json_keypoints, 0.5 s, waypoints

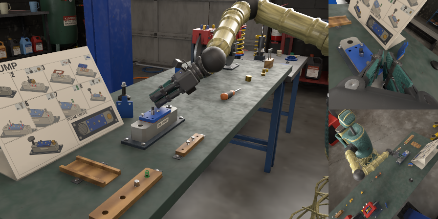R 736 144 98, 71 40 -57, 49 -87 0, 10. Camera 326 1094 453, 35 -87 -36, -93 -38 0
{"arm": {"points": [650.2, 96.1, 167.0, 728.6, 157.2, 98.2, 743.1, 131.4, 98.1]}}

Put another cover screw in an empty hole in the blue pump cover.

{"arm": {"points": [649.7, 97.2, 166.8, 724.5, 164.9, 98.0, 746.4, 125.9, 97.9]}}
